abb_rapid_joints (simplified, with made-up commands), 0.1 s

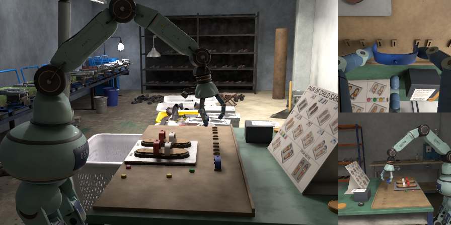R joints -13 36 87 -6 41 -44, 593 131 983, 19 0 -98, 48 87 9, 70, tips 0 -46 146, 40 25 146, -31 18 145. Torso joints 309. Base. Camera 593 -1249 1299, -12 97 -21, 99 12 -1
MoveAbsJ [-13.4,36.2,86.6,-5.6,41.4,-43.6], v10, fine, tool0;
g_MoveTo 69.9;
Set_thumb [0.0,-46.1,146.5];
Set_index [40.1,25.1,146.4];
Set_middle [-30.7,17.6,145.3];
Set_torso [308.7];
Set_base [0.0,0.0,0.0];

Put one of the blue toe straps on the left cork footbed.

MoveAbsJ [-10.6,29.4,99.8,-5.8,34.5,-45.8], v600, fine, tool0;
g_MoveTo 55.4;
Set_thumb [0.0,-39.8,145.7];
Set_index [34.6,16.7,145.4];
Set_middle [-31.0,17.7,144.9];
Set_base [0.0,-0.1,0.0];
